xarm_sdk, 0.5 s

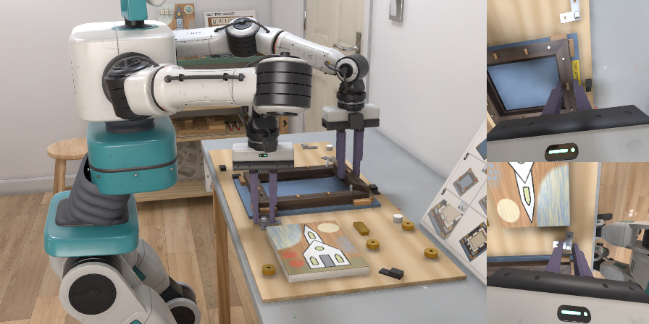R 308 -173 804, 0 0 -100, -97 23 0, 24. L 558 -45 836, 0 -1 -100, 100 -5 0, 27. Base. Camera 18 -1316 1350, 20 92 -33, 98 -22 -3
right.set_servo_cartesian([307.8, -173.4, 803.9, -179.9, 0.1, -103.5])
right.set_gripper_position(158)
left.set_servo_cartesian([557.8, -45.2, 836.2, 180.0, 0.3, 87.3])
left.set_gripper_position(179)
base.move(0.0, 0.0, 0.0)

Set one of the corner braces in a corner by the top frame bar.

right.set_servo_cartesian([307.7, -173.6, 800.8, -180.3, 0.1, -103.5])
right.set_gripper_position(159)
left.set_servo_cartesian([558.8, -45.7, 827.8, 180.0, 0.3, 87.2])
left.set_gripper_position(2)
base.move(-0.2, 0.0, 0.0)
